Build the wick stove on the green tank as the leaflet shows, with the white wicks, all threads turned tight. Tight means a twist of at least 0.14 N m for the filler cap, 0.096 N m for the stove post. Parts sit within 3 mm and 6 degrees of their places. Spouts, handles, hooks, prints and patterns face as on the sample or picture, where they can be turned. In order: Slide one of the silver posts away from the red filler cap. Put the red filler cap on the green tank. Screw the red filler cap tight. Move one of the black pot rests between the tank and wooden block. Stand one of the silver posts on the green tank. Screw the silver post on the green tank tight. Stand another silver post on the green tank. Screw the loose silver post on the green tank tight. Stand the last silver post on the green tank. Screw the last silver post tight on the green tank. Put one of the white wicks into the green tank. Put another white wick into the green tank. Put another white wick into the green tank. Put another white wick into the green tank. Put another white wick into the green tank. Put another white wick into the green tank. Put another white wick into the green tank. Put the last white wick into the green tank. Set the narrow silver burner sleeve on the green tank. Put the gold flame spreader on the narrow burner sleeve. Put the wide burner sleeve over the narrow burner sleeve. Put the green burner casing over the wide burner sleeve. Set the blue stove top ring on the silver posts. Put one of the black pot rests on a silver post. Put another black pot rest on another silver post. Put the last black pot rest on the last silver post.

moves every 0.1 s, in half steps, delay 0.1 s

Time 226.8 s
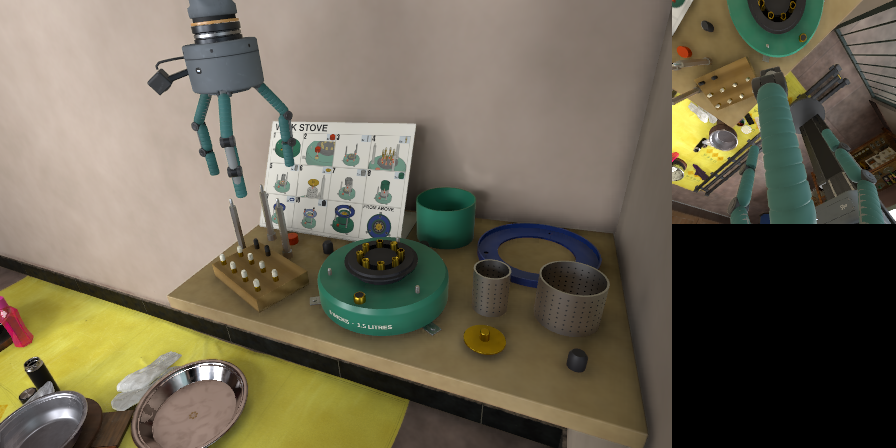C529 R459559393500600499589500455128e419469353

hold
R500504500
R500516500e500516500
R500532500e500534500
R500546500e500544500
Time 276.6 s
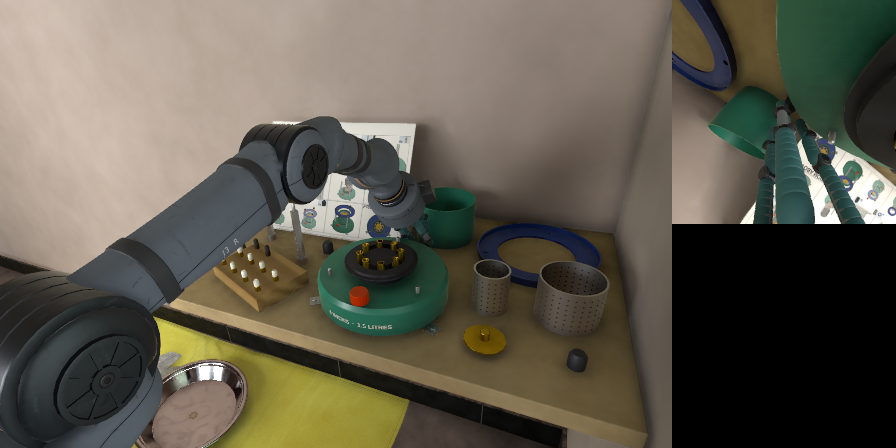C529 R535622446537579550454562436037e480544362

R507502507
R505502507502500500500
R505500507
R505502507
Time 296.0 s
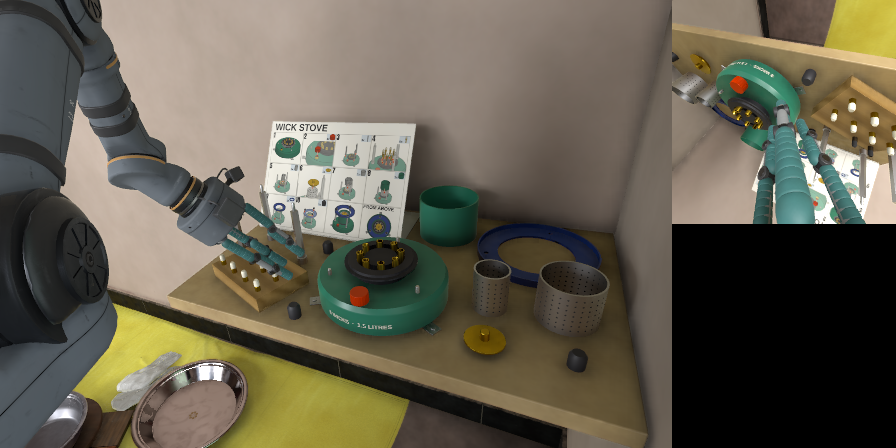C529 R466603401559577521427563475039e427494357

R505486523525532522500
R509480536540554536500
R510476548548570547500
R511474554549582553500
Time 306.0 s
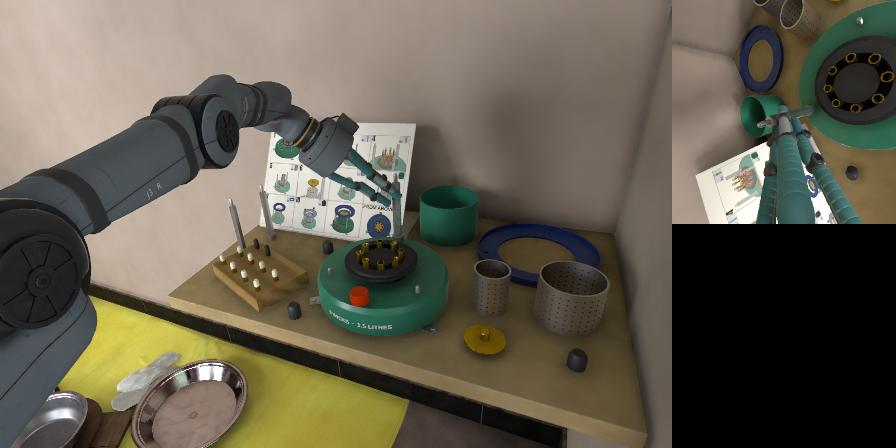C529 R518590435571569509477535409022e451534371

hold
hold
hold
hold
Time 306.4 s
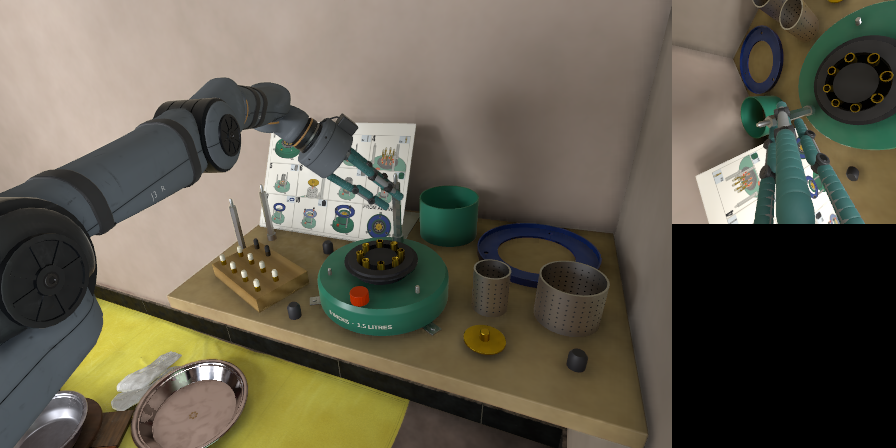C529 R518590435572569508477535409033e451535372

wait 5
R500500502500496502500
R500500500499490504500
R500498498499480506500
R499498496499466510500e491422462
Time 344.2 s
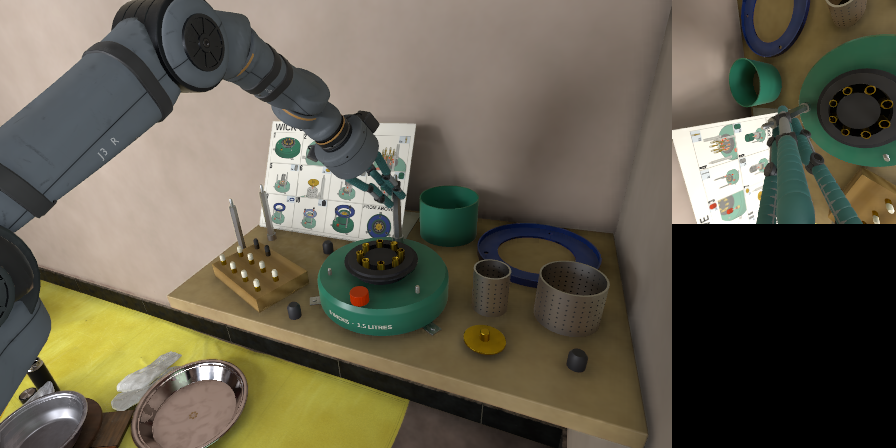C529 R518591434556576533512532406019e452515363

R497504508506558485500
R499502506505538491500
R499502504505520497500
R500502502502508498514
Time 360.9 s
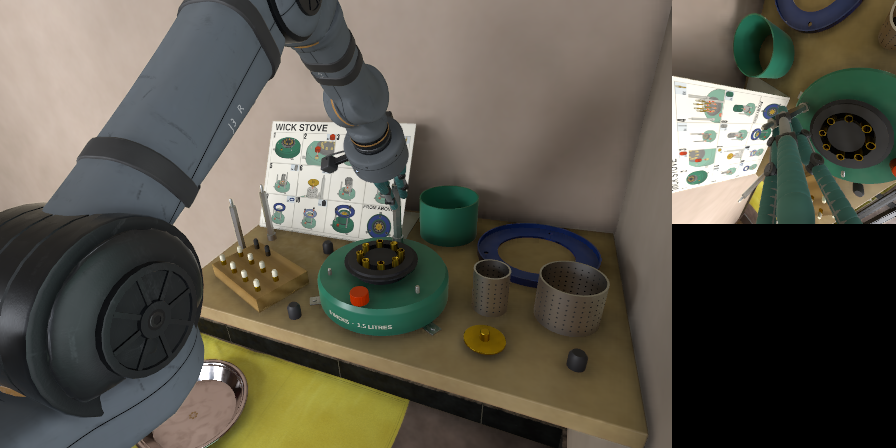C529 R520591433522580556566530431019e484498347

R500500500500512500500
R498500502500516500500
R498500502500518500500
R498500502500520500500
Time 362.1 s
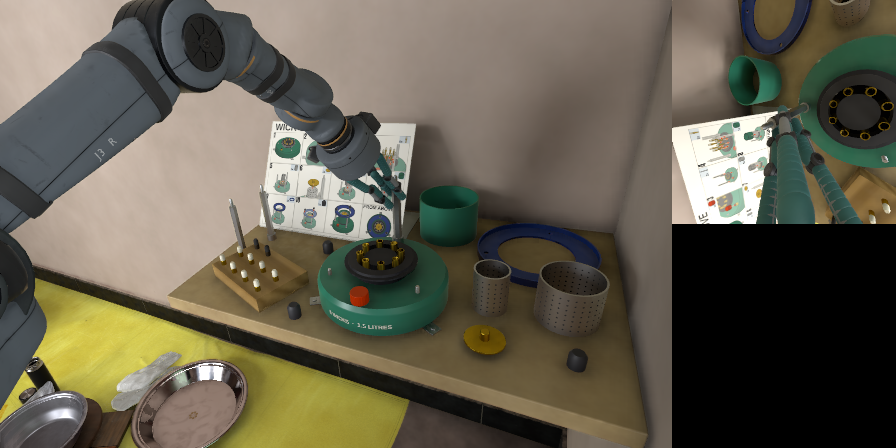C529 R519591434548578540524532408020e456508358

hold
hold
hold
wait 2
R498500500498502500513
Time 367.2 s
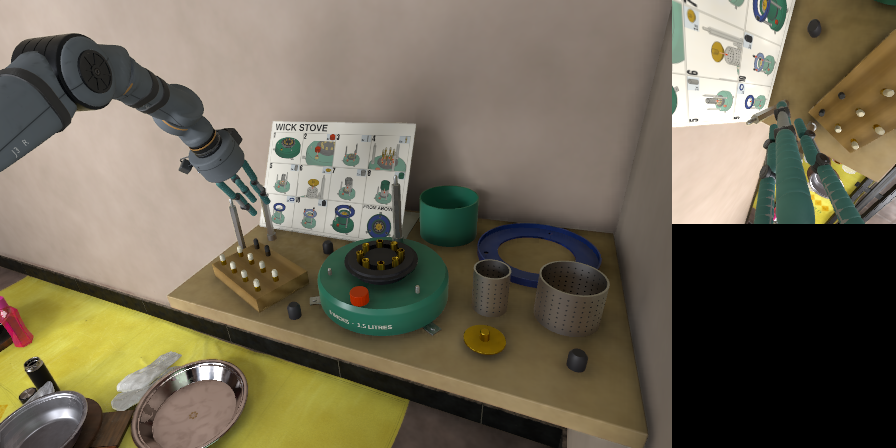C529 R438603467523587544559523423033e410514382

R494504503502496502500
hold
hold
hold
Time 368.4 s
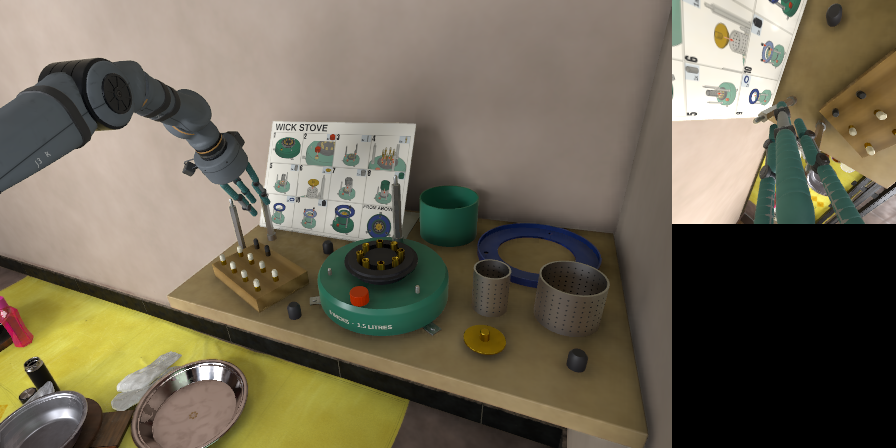C529 R438605473521587545561524425033e413521385

R508504517
R506504515
R504504513
R503502510
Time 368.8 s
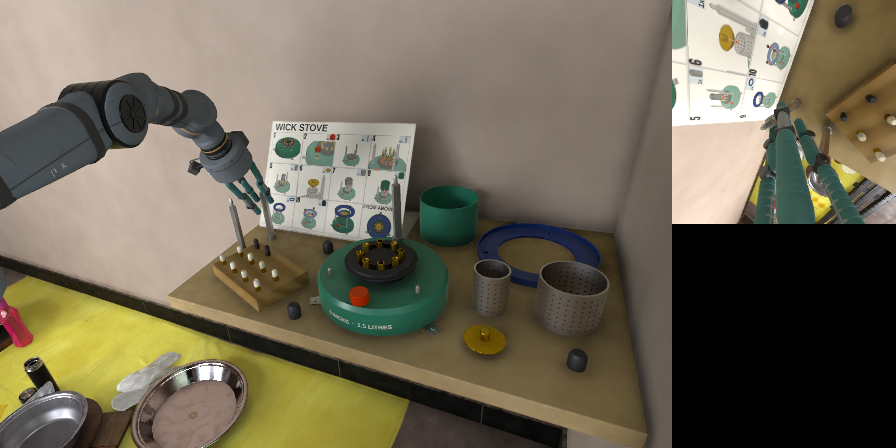C529 R440606477521587545561524425033e415528386

R503502506
hold
hold
R500498500500498502478
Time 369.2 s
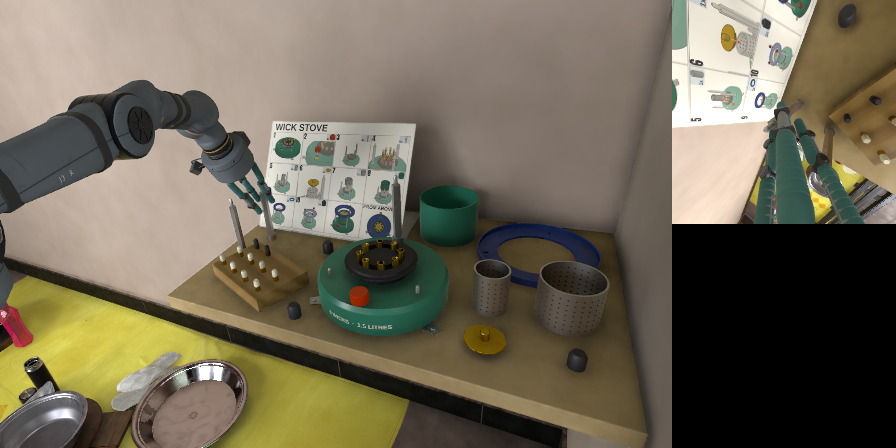C529 R440606478521587545561524425033e416532387

hold
R502500500500500500500
hold
hold
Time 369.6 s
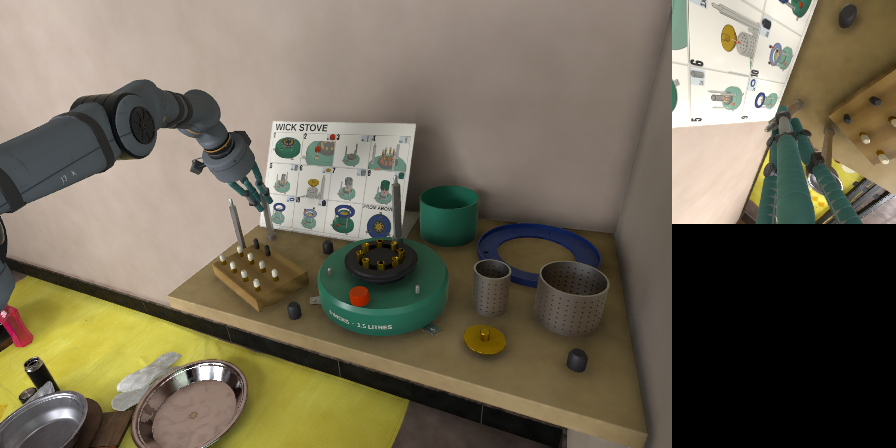C529 R440606478520587545562525425020e417532387

hold
hold
hold
R500498500
R503484496
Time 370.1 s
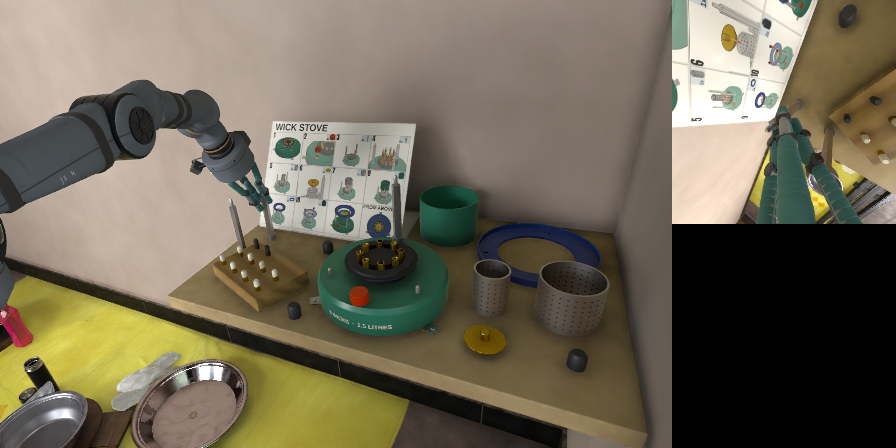C529 R440606478520587545562525425019e416532387

R509468491
R528454474500498500500
R549446452
R565444438498496502500
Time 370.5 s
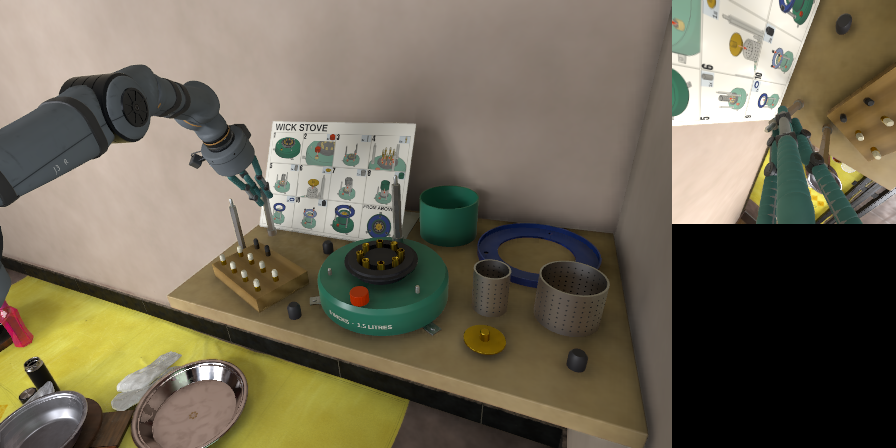C529 R443601476520587545562525426019e417523385

R570450431
R575456427496496501500
R573460425496494501500
R573462423
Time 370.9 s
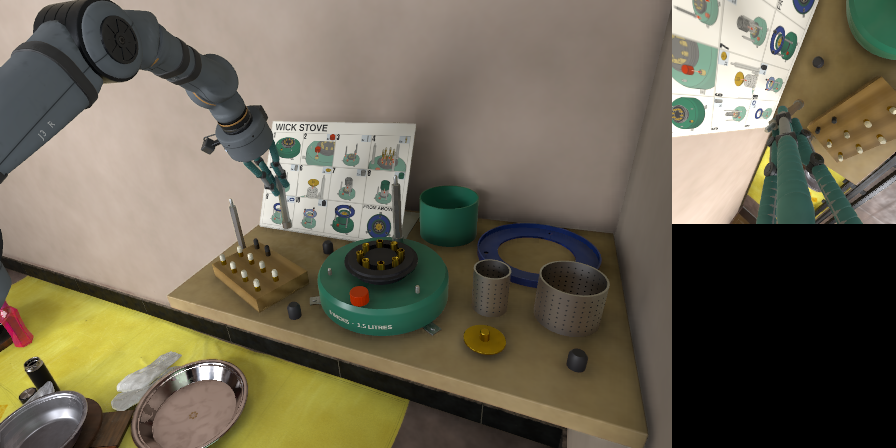C529 R457589462518587546564525427019e426503376

R575466424498496502500
R575470424498494502500
R575472422498494502500
R575474422498494502500
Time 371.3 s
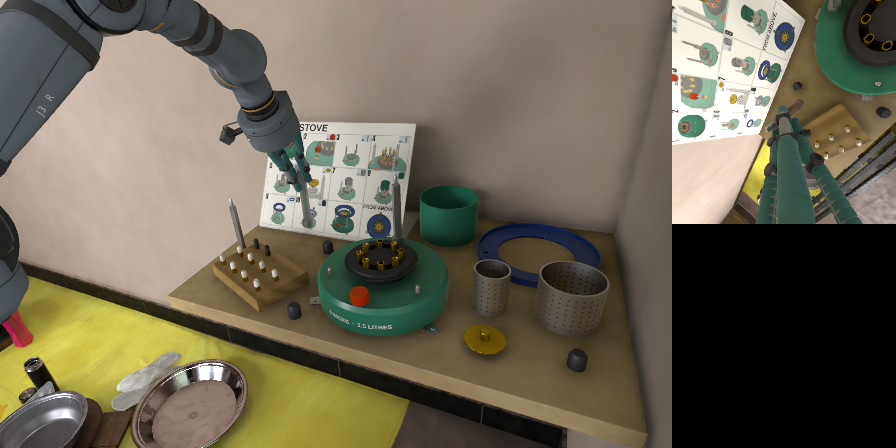C529 R475581443515588545567525430019e439489361

R575476422498494500500
R575480422498494500500
R576482420
R576486418500496500500
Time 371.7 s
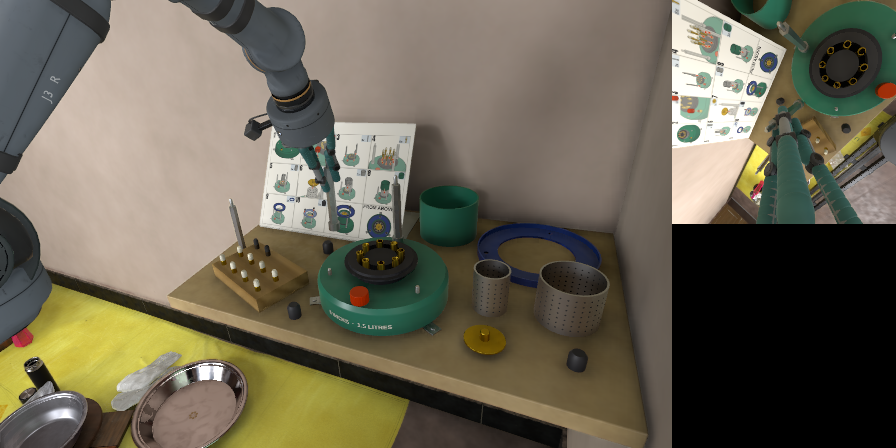C529 R489576428514588545570524432019e447484353

R574490417500494500500
R574496417500494500500
R574502417500494500500
R574510417502494500500
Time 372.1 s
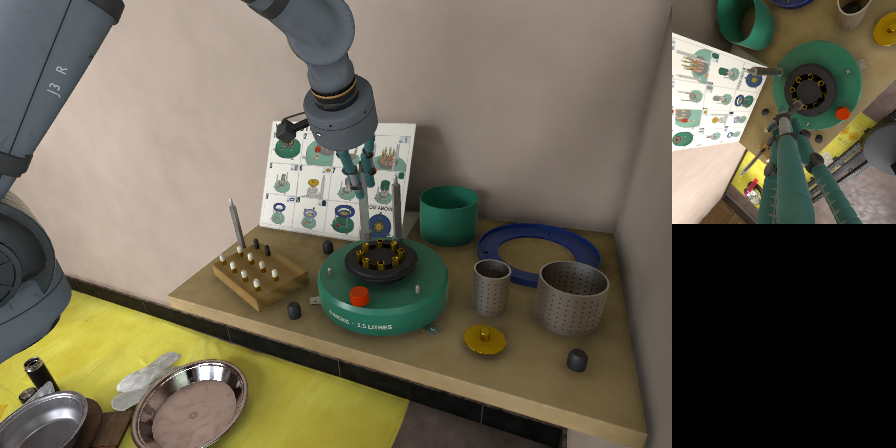C529 R506574408512588546572524435019e460481338

R570518419502494498500e550508458
R560530428502494498500
R549540440
R529544462500498498500
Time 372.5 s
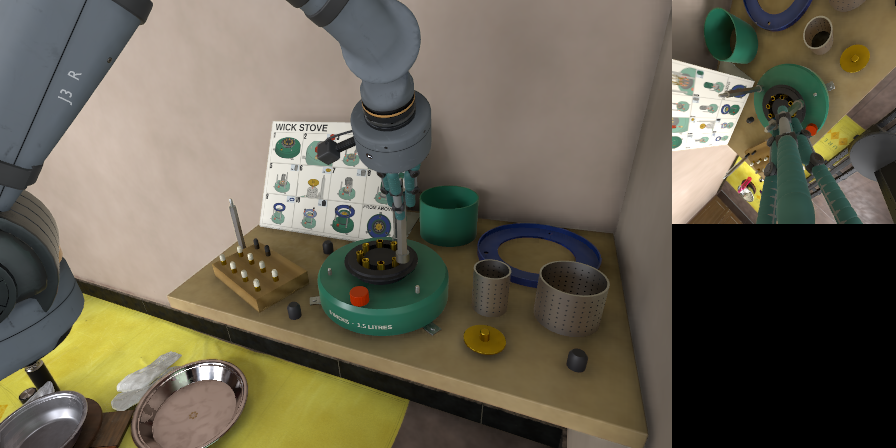C529 R519578393510587548575525439019e469483332

R515538482
R503522496
hold
hold
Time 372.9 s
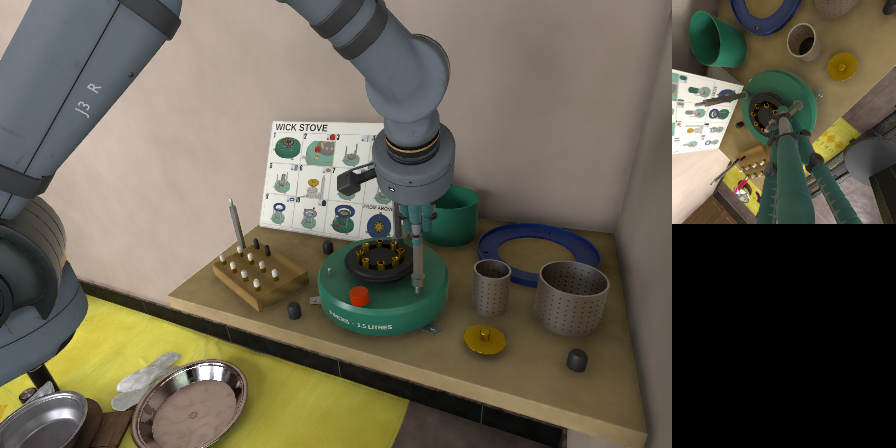C529 R523586388510587549576525440019e474486330

hold
hold
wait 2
R498502502
R495506503498500500500
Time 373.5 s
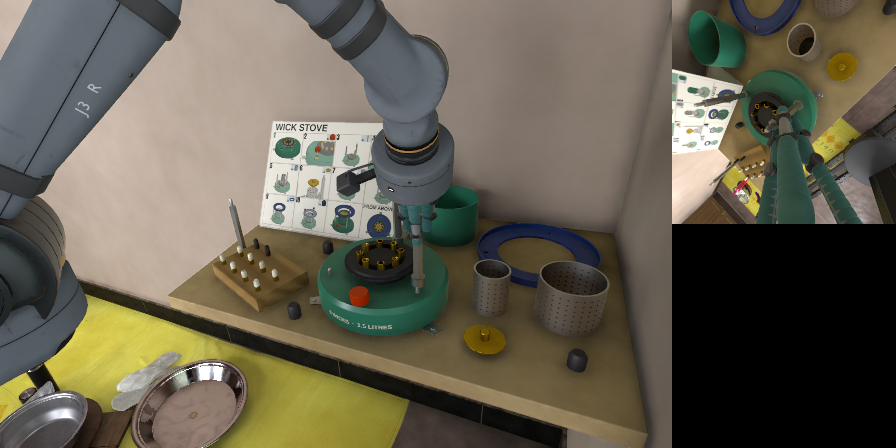C529 R523586388510587549576525440019e474486330

R497508504
R500506502
R500506500
R500508498
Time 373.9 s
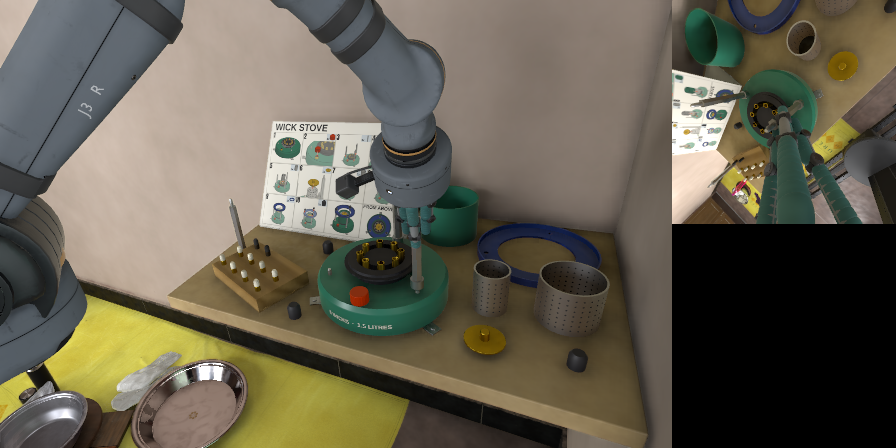C529 R523587389510587548576524439019e474486331

hold
hold
hold
R498506500
R500512500500500500515
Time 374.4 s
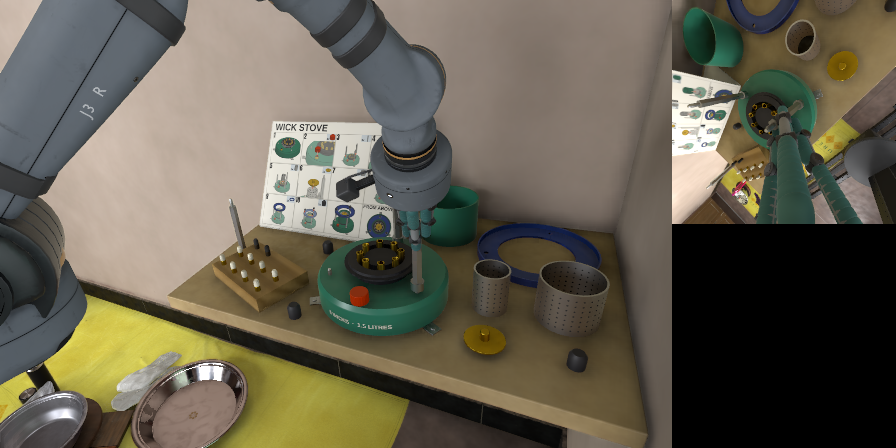C529 R523588388510587548576524439019e475487331

R500510500
hold
hold
hold
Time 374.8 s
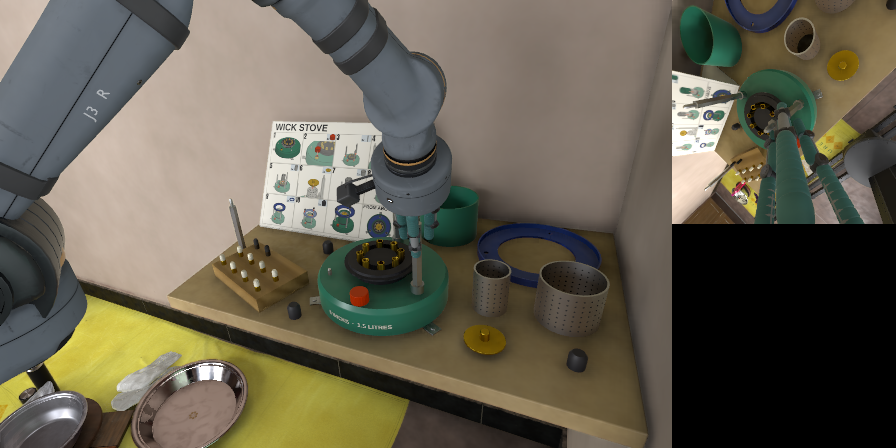C529 R523590388510587548576524439034e475488332

R500500502496496499500
R499502504490494499500
R499504506482488500500
R499506508474482500500
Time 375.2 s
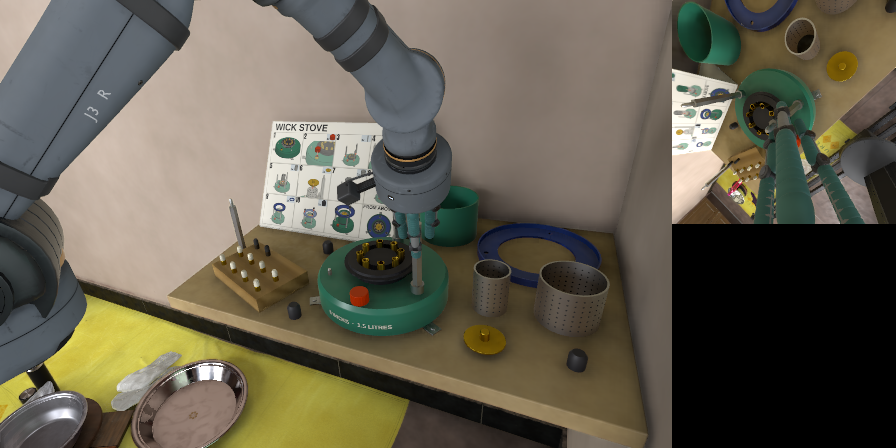C529 R523590389509589545577522440034e475488333

R501508508464476499500
R503508506456472500500
R503506506456472500500
R503506505462474501500
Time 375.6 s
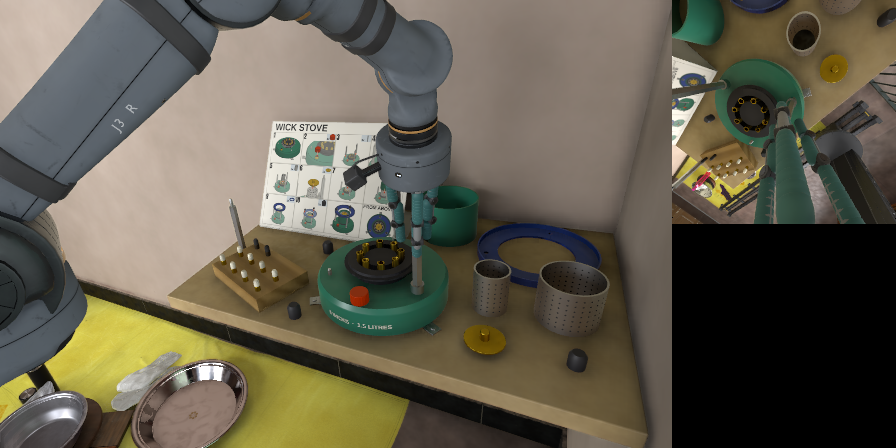C529 R523591390503597523587509451034e477496341

R502504502473474502500
R502504500484468502500
R502502500492446501500
R500500502498422500500
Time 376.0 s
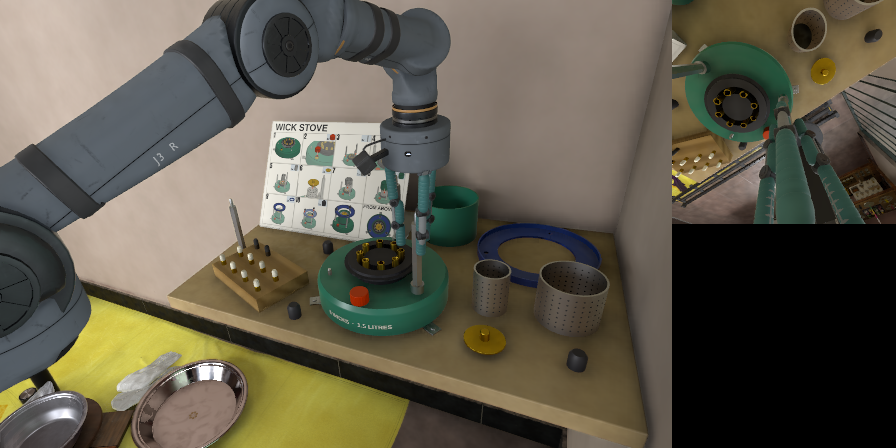C529 R523592391499600501595501469034e481511350

R500500500500410498500
R498500500502406498500
R498500500500410500500
R502500500500416500500
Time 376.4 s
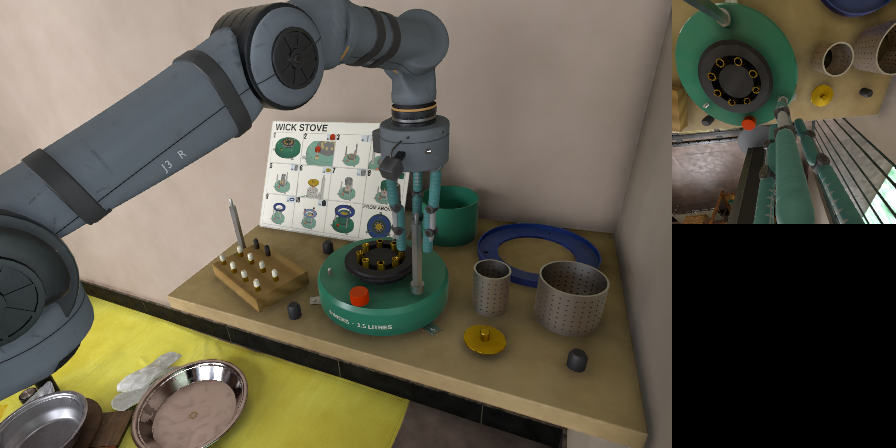C529 R523592391500600500592500539034e482513350

R502500500500436500500
R498500500500458500500
R500500500500480500500
R500500500
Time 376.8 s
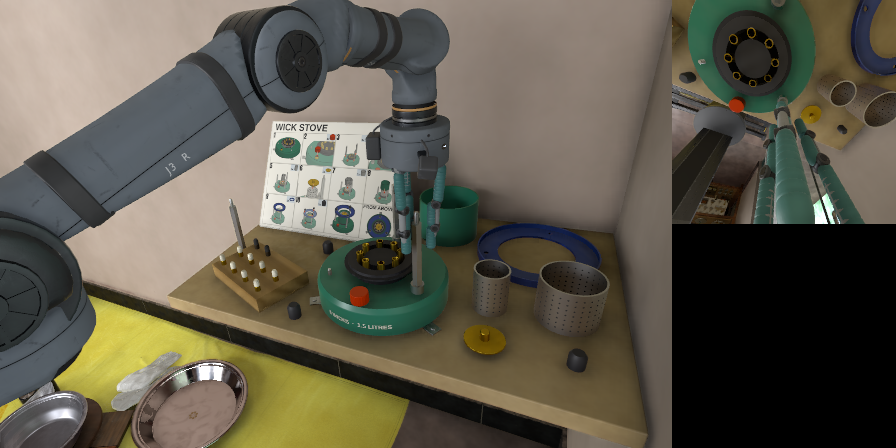C529 R523592391499600500568501573034e482514350

hold
R500500500500500500500
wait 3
R502500498500500500492
R504500499500500500474
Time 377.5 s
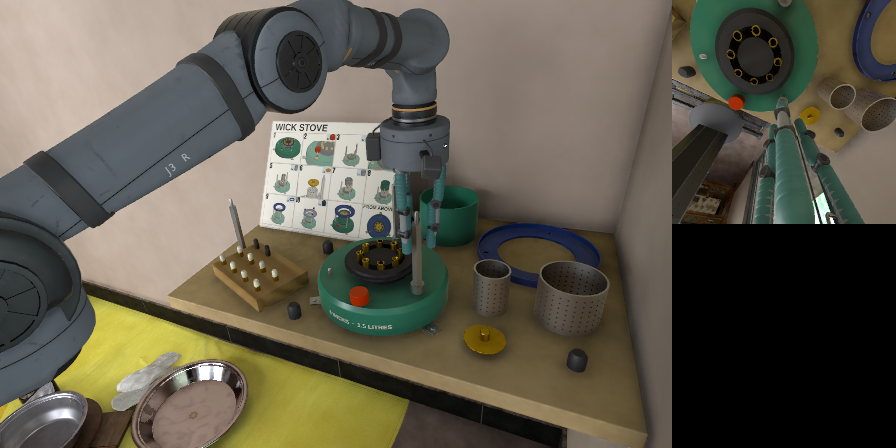C529 R523592391499600500568501574034e482514350

hold
hold
hold
hold
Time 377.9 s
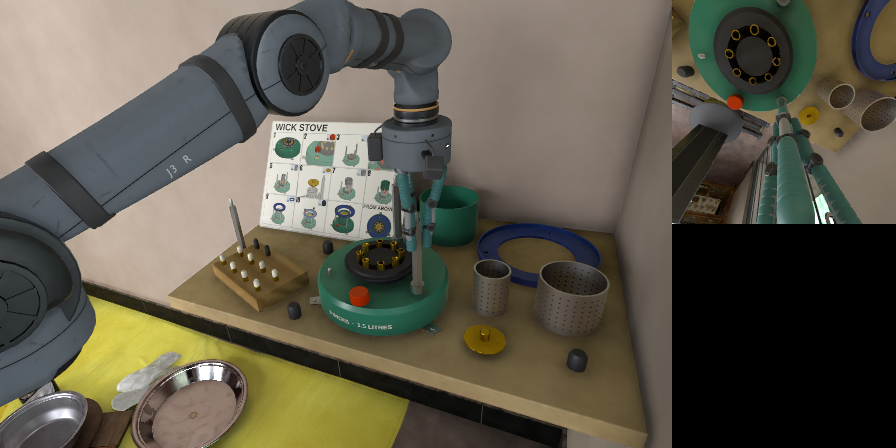C529 R524592391499600500568501574015e483514350

hold
hold
hold
R500500500498508500500
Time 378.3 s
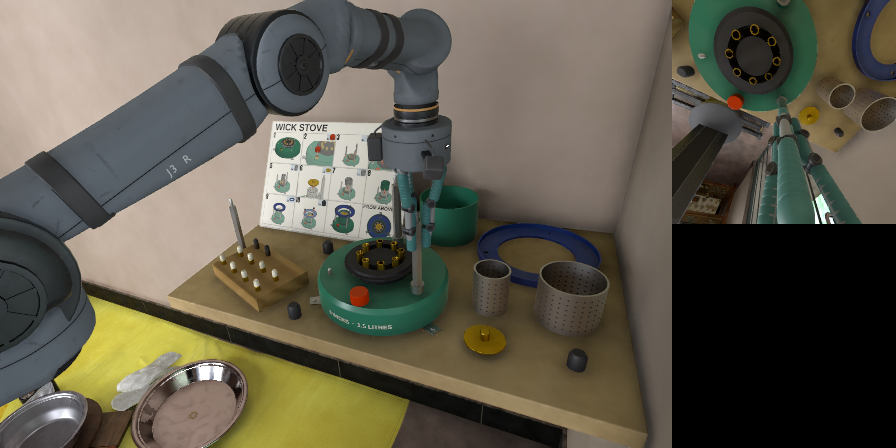C529 R524592391499600500568501574014e483514350

R500500500498544500500
R500500500500582500500
R500500500500600498500
R500500500500602500500
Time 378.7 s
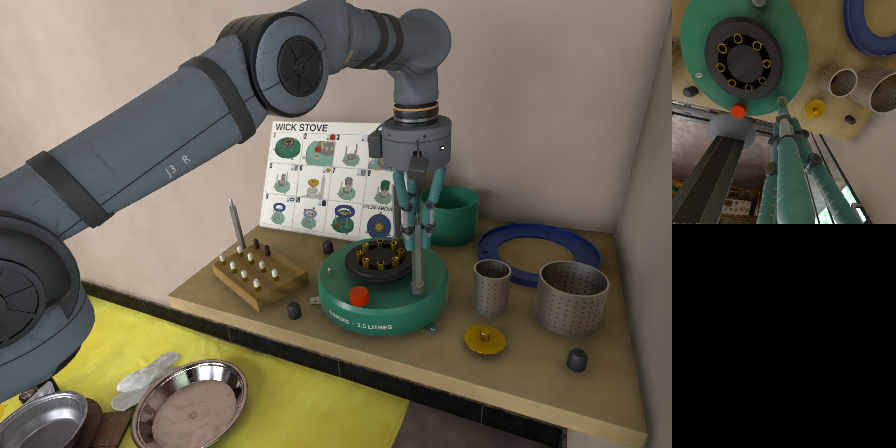C529 R524592391499600499587501549014e482514350

R500500500500602500500
R500500500498604500500
R500500500498604500500
R500500500500604500500
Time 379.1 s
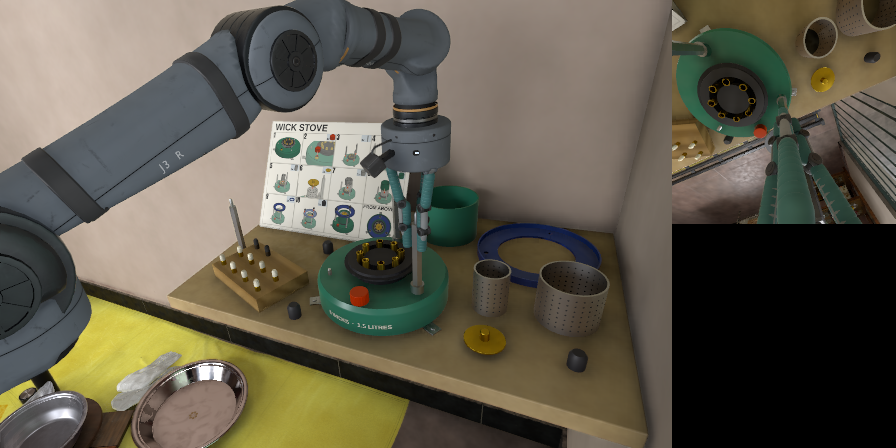C529 R524592391499600499594500466014e481514352

R500500500500604500500
R500500500500604500500
R500500500500604500500
R500500500500604500500
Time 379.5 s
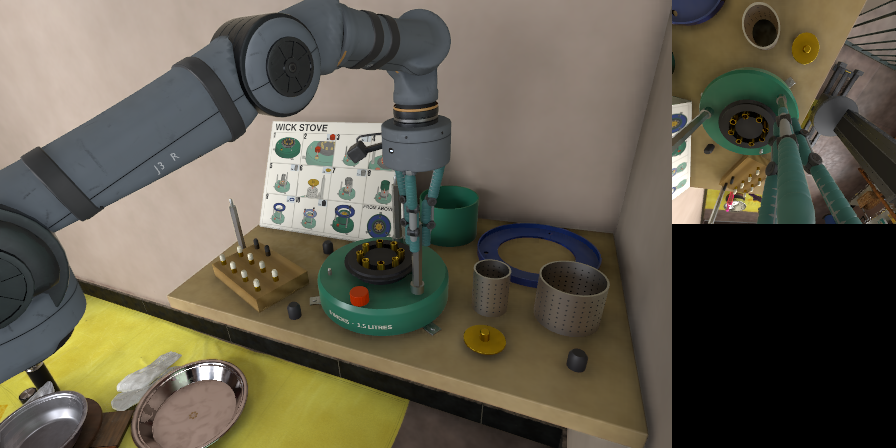C529 R524592391499600499552500415014e480515352

R500500500500602500500
R500500500498602500500
R500500500498604500500
R500500500500604500500
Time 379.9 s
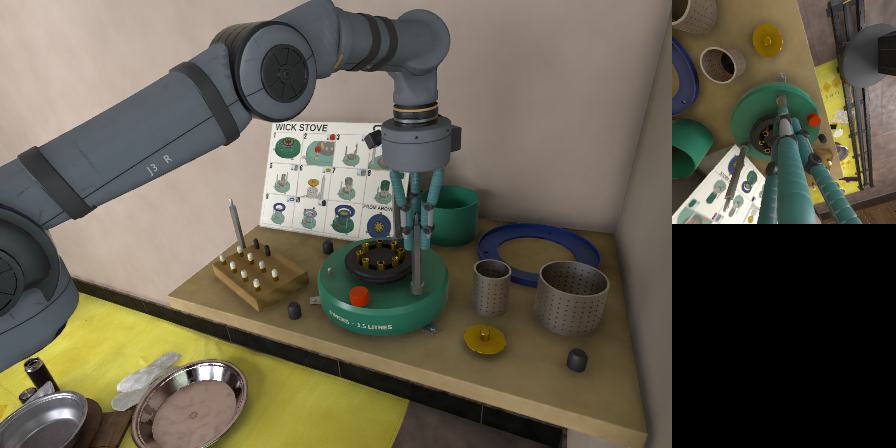C529 R524592391499600499469499405014e479518354

R500500500500604500500
R500500500500604500500
R500500500500604500500e493526505
R500500500498602500500
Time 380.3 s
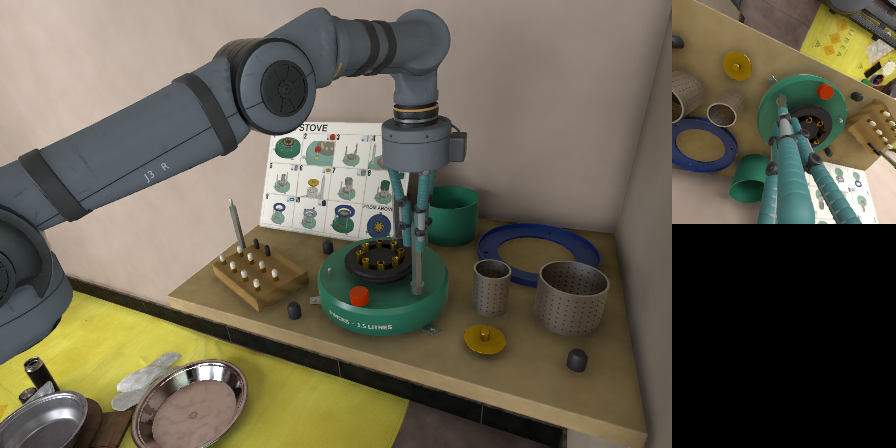C529 R524592391499600500416499446014e478520354

R500500500498604500500
R500500500500604500500
R500500500500604498500
R500500500498604500500e500508500
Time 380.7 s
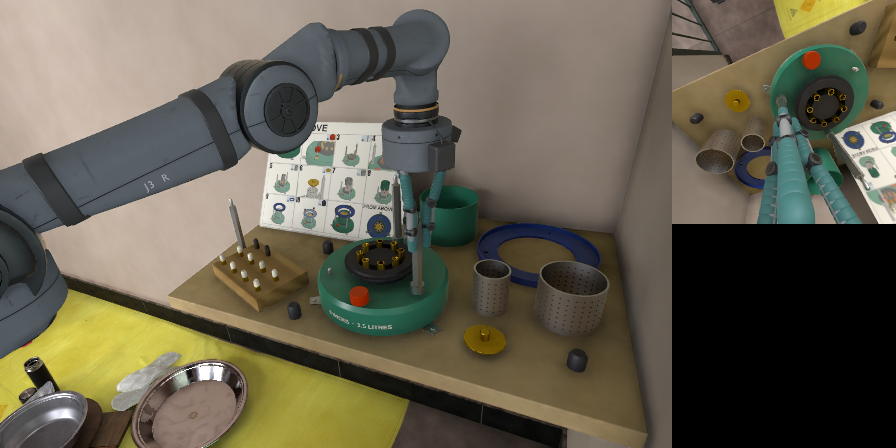C529 R524592391499600500402499519014e478525355

R500500500498602500500
R500500500500596500500e498498500
R500500500500560500500
R500500500500522500500
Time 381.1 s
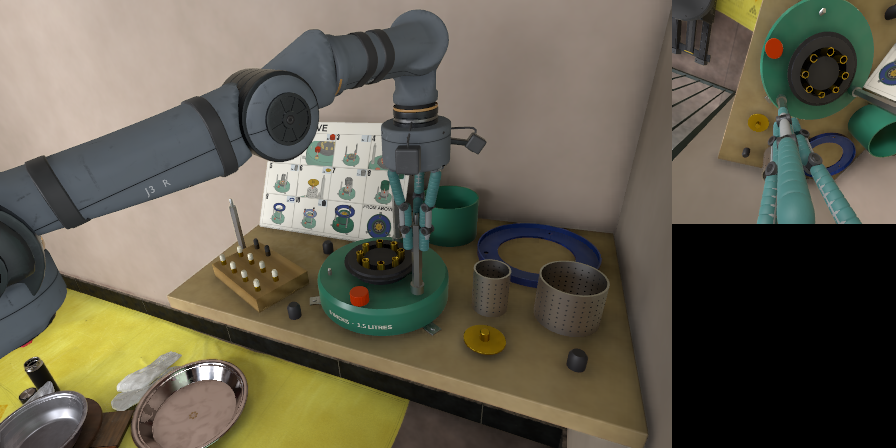C529 R524592391499600499441500581014e478527356

hold
hold
R500500500500500500511
hold
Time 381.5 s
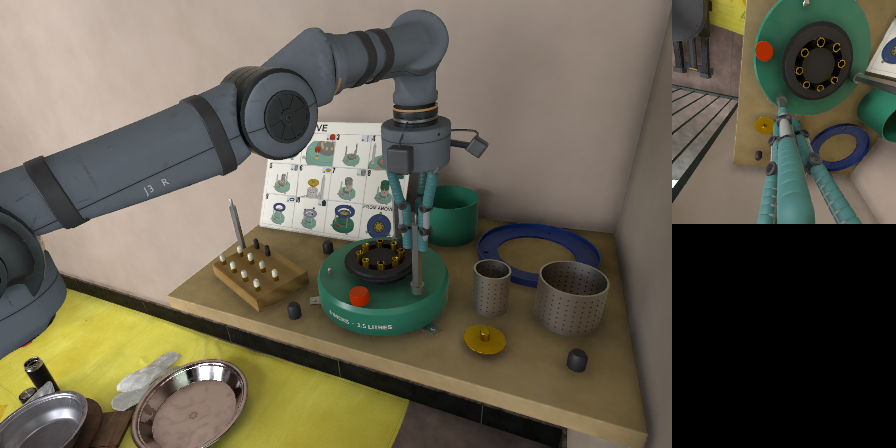C529 R524592391500600499450500586014e478526356

hold
hold
R500500500500492500500
R500500500500454500500
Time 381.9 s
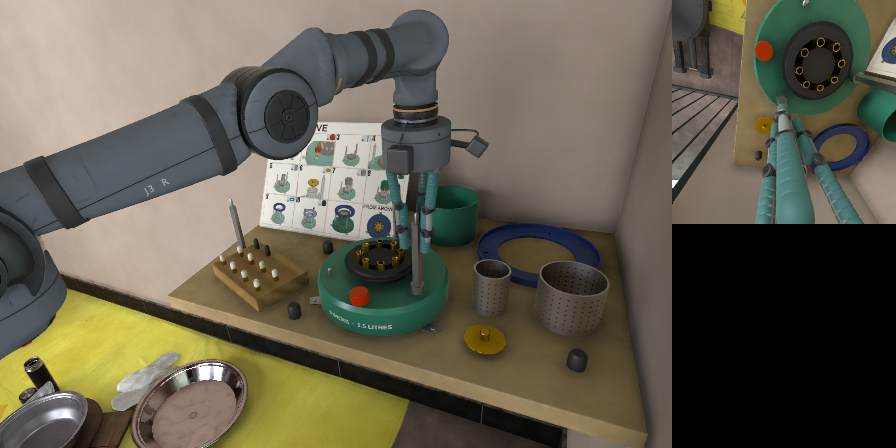C529 R524592391500600499450500586025e478526356

R500500500500414500500
R500500500500396500500
R502500500500394500500
R500498502500392500500
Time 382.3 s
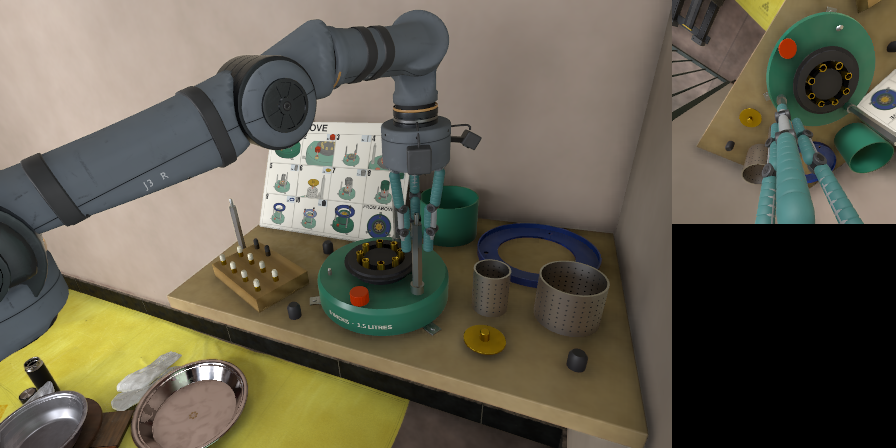C529 R524593391500600499413500550025e478523355

R500500500502392500500
R500500500502392500500
R502498500500392500500
R502500500500392500500
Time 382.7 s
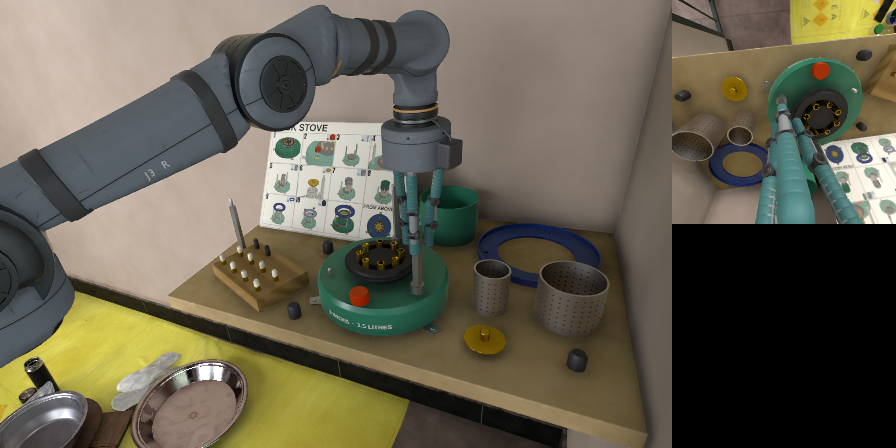C529 R524592391500600499407499462025e479517354

R500500500500392500500
R500500500502392500500
R498500500502392500500
R502500500500392500500
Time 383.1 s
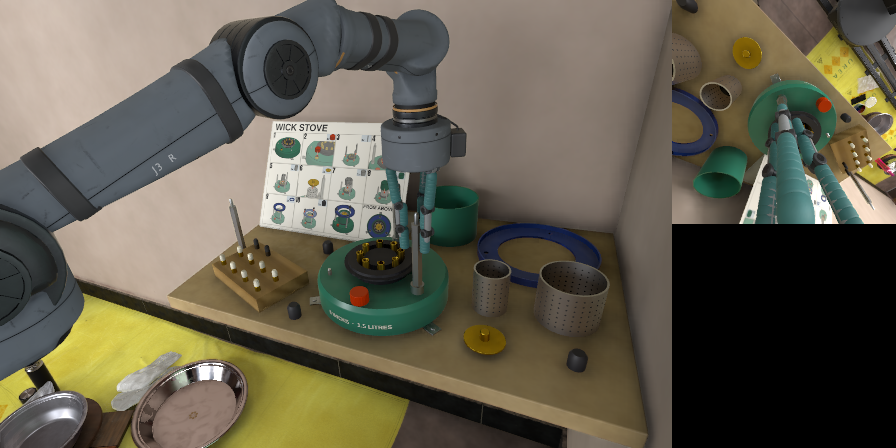C529 R524592391500600499454499411025e480515353

R500498502500392500500
R500500500500392502500
R500500498500392502500
R500502498500392500500
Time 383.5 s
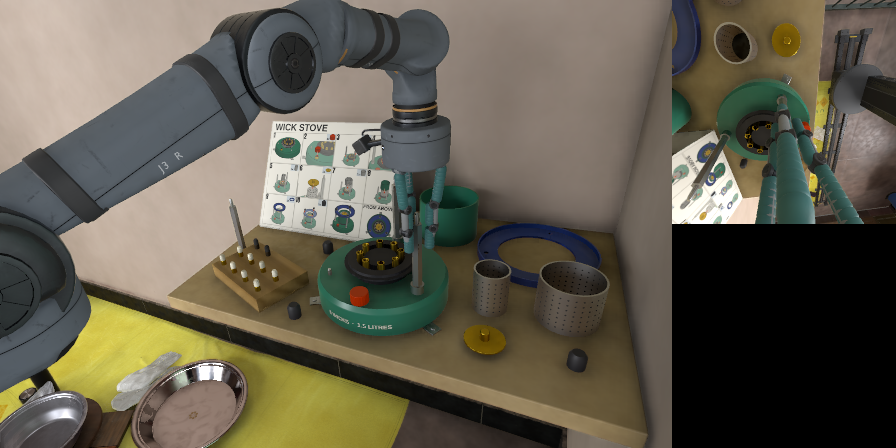C529 R524592391500600499541499409025e482515351

R500500500500392500500
R498498500500392500500
R500500500500392500500
R500500500500392502500
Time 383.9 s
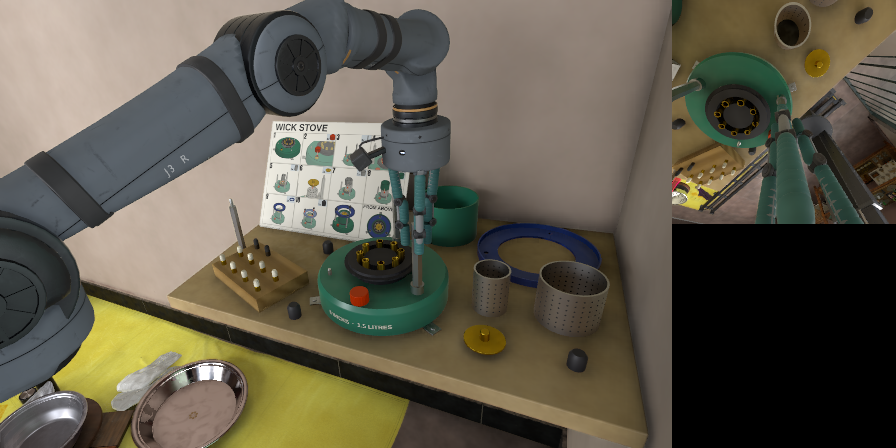C529 R524592391500600499591500458025e482514350

R500500500500392502500
R500502500500392500500
R500500500502392500500
R498498500500392500500
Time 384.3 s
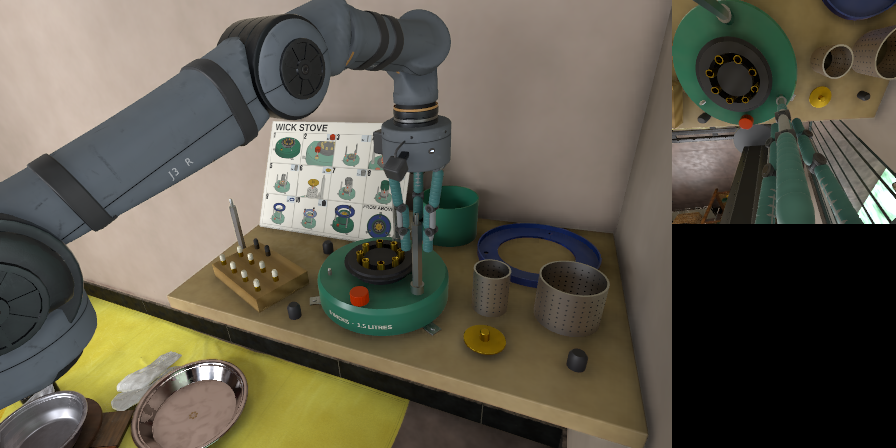C529 R524593391500600499589500545025e483515350

R500500498500400500482
R500502502500436500500
R500500500
R500500500500496500500
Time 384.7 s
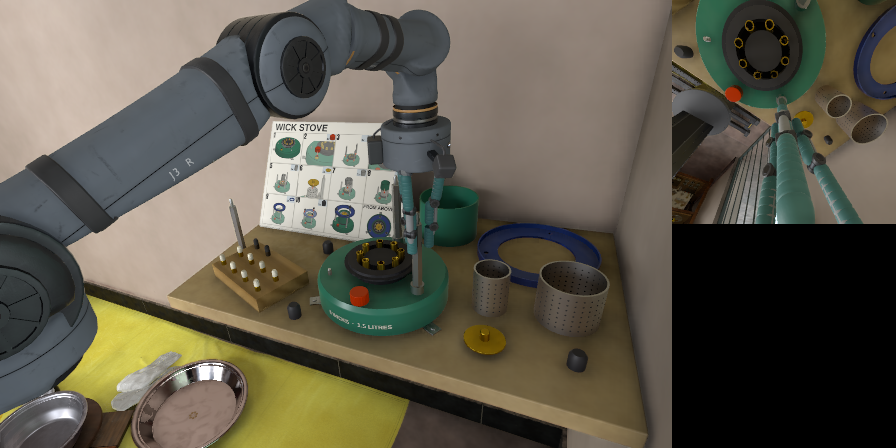C529 R524593391500600499551501586021e483515349

hold
hold
R500498500
hold
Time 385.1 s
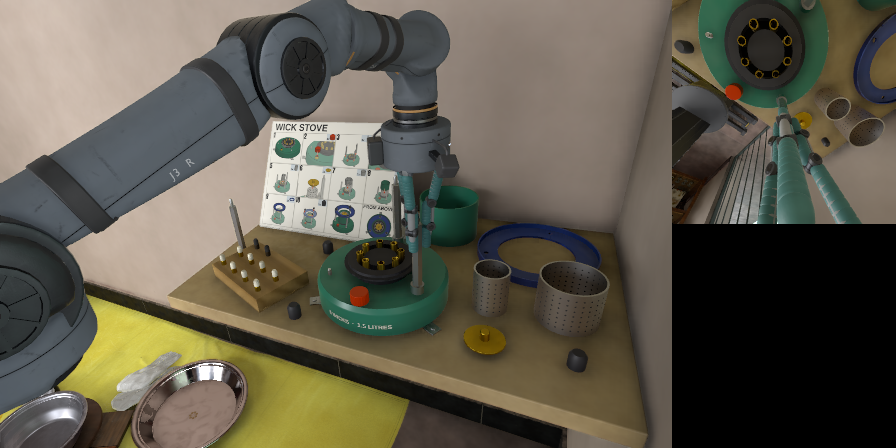C529 R524593391500600499549501587014e483515349

R500498500500508500500
R500498500500544500500
R500498500500582500500
R500498500500602500500
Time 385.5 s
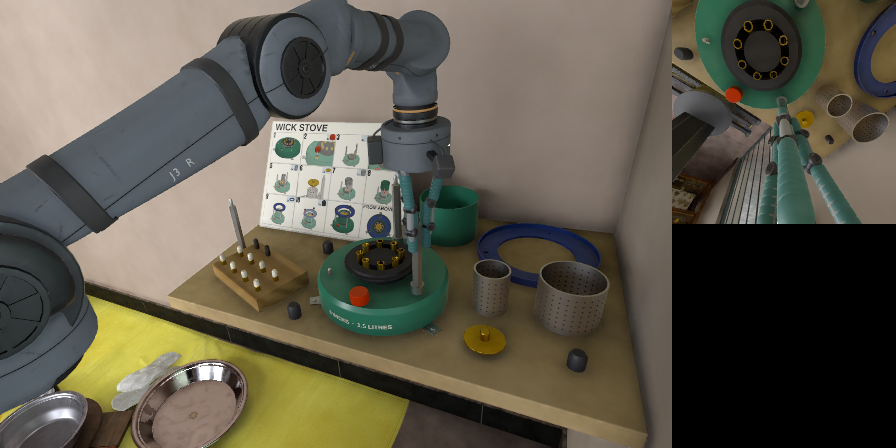C529 R524593391500600499561501580014e483515349

R500498500500606500500
R500498500500606500500
R500498500500604500500
R500498500500604500500
